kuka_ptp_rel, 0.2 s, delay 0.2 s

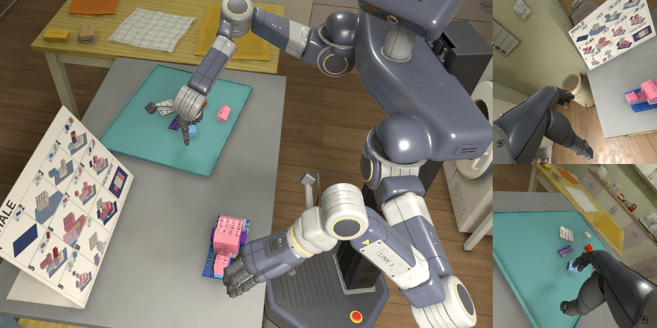R joints 20 99 -111 79 84 -103 147, 514 -193 94, 0 1 -100, -1 -100 -1, 72, tips 15 3 124, 24 90 125, 6 90 125, -10 41 66, -21 39 60. L joints 89 81 -48 108 85 -97 13, 391 405 281, 0 0 -100, -100 0 0, 96, tips 15 12 123, 21 -106 124, 4 -106 125, -13 -107 122, -28 -104 102. Torso joints 544. Base. Camera 508 794 1034, -13 -66 -74, -99 13 5

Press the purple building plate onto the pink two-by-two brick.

R: PTP_REL {A1 2.86, A2 -1.25, A3 -0.58, A4 -5.75, A5 0.60, A6 -0.30, A7 -0.80}
R: GRIP(71.8)
